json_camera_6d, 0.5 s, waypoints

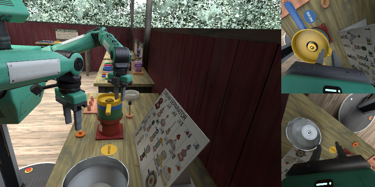R -231 102 569, -6 93 36, -79 -27 55, 48. L -104 21 819, -6 93 37, 89 22 -41, 24. Base. Camera 537, 6 -93 -37
{"right": {"position": [-0.231, 0.102, 0.569], "rotation": [-0.611, 0.251, -0.750, -0.789, -0.265, 0.554], "gripper": 0.048}, "left": {"position": [-0.104, 0.021, 0.819], "rotation": [0.458, -0.300, 0.837, 0.887, 0.221, -0.406], "gripper": 0.024}, "base": [0.000, 0.000, 0.000]}

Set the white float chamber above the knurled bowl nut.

{"right": {"position": [-0.231, 0.102, 0.570], "rotation": [-0.611, 0.251, -0.750, -0.789, -0.265, 0.554], "gripper": 0.048}, "left": {"position": [-0.070, -0.040, 0.968], "rotation": [0.512, -0.292, 0.808, 0.857, 0.239, -0.457], "gripper": 0.024}, "base": [0.000, 0.000, 0.000]}
